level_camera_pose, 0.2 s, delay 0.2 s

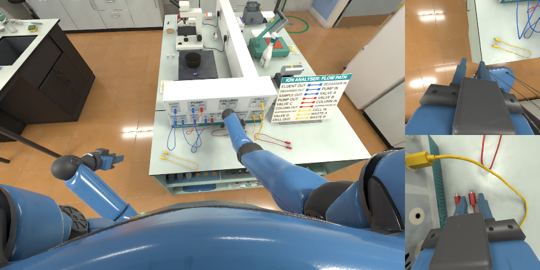R 267 851 524, 55 83 6, 11 -1 -99, 28. L -386 643 256, 11 87 49, 97 0 -22, 30. Base. Camera 1669, 0 87 50, 100 0 0
R567713381555583506511499401028 L403661314511587549597500478030 B500500500

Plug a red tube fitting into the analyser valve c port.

R567713381555584506511499401003
